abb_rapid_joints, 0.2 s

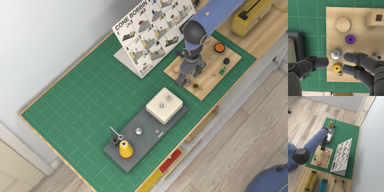R joints 103 44 -118 109 -69 2 -89, 724 -272 895, 1 0 -100, -46 -89 0, 30, tips 0 -27 158, 15 26 161, -15 25 160. Torso joints 723. Base. Camera 603 506 2366, 18 -39 -90, -95 -30 -6
MoveAbsJ [103.1,43.7,-118.4,108.6,-68.7,2.0,-89.2], vmax, fine, tool0;
g_MoveTo 30.0;
Set_thumb [0.0,-27.0,158.3];
Set_index [15.2,25.7,160.6];
Set_middle [-15.2,25.4,160.4];
Set_torso [723.0];
Set_base [0.0,0.0,0.0];

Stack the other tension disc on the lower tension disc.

MoveAbsJ [102.6,43.4,-118.5,108.0,-68.4,2.0,-89.8], vmax, fine, tool0;
g_MoveTo 30.2;
Set_index [15.2,25.8,160.5];
Set_middle [-15.2,25.4,160.3];
